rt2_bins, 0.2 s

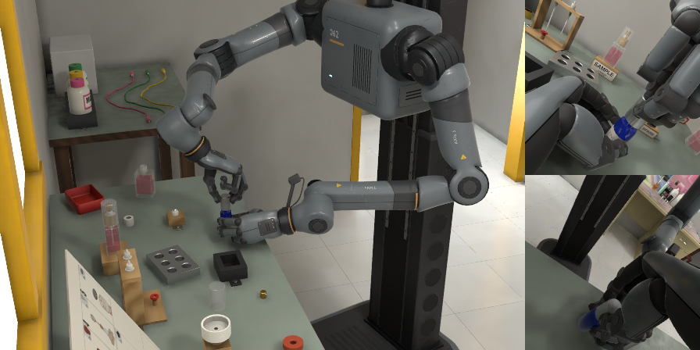R 489 11 95, -1 0 -100, -95 30 1, 16, tips 17 30 123, 25 61 124, 6 63 124, -13 42 57. L 490 24 35, 24 -91 -33, -97 -25 -1, 19, tips 17 -25 123, 25 -62 125, 6 -61 124, -14 -43 56. Base. Camera 1180 1387 884, -45 -78 -43, -86 51 -1

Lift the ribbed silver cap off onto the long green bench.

0 129 128 130 127 129 166 252 128 128 128 128 128 128 128 128 128 128 128 128 128 128 128 128 128 128 244 128 128 128 128 128 128 128 128 128 128 128 128 128 128 128
